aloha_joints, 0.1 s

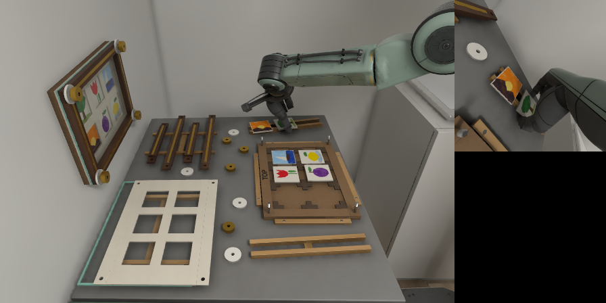R joints 37 33 42 -46 -68 53, 479 -483 803, -40 -7 -91, 13 -99 2, 35, tips 20 19 148, 19 94 150, 8 52 83, -14 48 74. Torso joints 747. Base. Camera 644 369 1306, 1 -81 -58, -100 1 -4
[0.648, 0.576, 0.737, -0.806, -1.181, 0.925, 0.31, 0.020, 0.019, 0.148, 0.019, 0.094, 0.150, 0.008, 0.052, 0.083, -0.014, 0.048, 0.074, 0.747, 0.000, 0.000, 0.000]

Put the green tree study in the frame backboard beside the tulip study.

[0.648, 0.575, 0.739, -0.806, -1.183, 0.923, 0.18, 0.020, 0.024, 0.148, 0.020, 0.089, 0.149, 0.008, 0.052, 0.080, -0.014, 0.049, 0.072, 0.747, 0.000, 0.000, 0.000]
